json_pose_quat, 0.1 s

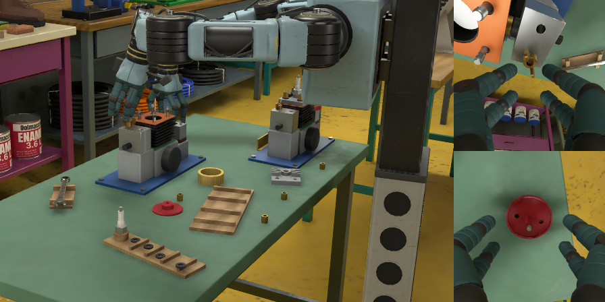R 583 -313 61, 0 0 -100, 89 -46 0, 75, tips 18 -46 131, 19 46 131, -19 46 131, -19 -46 131. L 559 53 176, 29 5 -96, -15 99 0, 27, tips 18 22 131, 19 -21 131, -19 -22 131, -19 22 131. Base. Camera -150 1585 648, 26 -91 -32, -96 -29 3
{"right": {"position": [0.583, -0.313, 0.061], "rotation": [0.000, 0.855, 0.519, -0.001], "gripper": 0.075, "thumb": [0.018, -0.046, 0.131], "index": [0.019, 0.046, 0.131], "middle": [-0.019, 0.046, 0.131], "ring": [-0.019, -0.046, 0.131]}, "left": {"position": [0.559, 0.053, 0.176], "rotation": [0.149, -0.072, 0.986, 0.012], "gripper": 0.027, "thumb": [0.018, 0.022, 0.131], "index": [0.019, -0.021, 0.131], "middle": [-0.019, -0.022, 0.131], "ring": [-0.019, 0.022, 0.131]}, "base": [0.000, 0.000, 0.000]}

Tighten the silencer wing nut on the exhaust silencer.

{"right": {"position": [0.583, -0.312, 0.061], "gripper": 0.076, "ring": [-0.019, -0.047, 0.131]}, "left": {"position": [0.559, 0.053, 0.161], "rotation": [0.150, -0.083, 0.985, 0.013], "thumb": [0.018, 0.021, 0.131], "middle": [-0.019, -0.021, 0.131], "ring": [-0.019, 0.021, 0.131]}}
